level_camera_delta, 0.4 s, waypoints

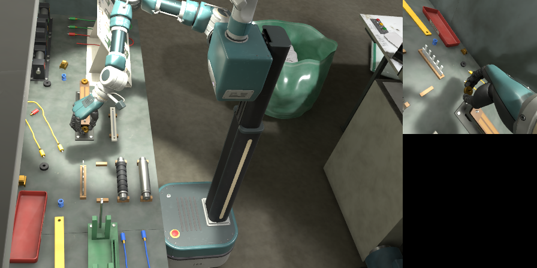R -184 1270 1172, 0 100 1, -86 0 -52, 18, tips 14 29 124, 24 60 125, 7 64 126, -10 43 56, -22 42 51. Base. Camera 1389, 13 72 69, 98 -18 0

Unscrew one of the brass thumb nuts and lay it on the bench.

R504566478500514500485t501513496i499495498m500492497r500500500l500500500 B500500500
